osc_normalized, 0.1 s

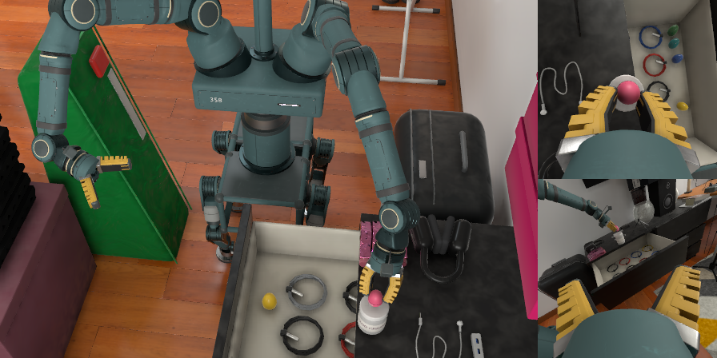R 601 -281 426, 37 91 -20, 90 -40 -16, 87. L 757 360 317, 46 -14 -88, -29 -96 0, 28. Camera 1527 245 1571, -65 -11 -75, -13 99 -3

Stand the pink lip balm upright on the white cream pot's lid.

[0.000, 0.000, 0.000, 0.000, 0.000, 0.000, -1.00, -0.005, 0.002, -0.030, 0.000, 0.000, 0.000, 0.42]
